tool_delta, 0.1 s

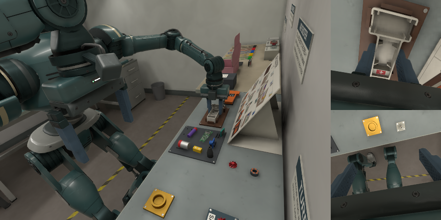R -138 178 265, 0 100 0, -48 0 -88, 110. L 158 417 684, 0 100 0, 88 0 -48, 36. Base. Camera 445, -8 48 87, 99 16 0

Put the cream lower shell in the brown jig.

R500500500 L500500502500500500495 B500500500
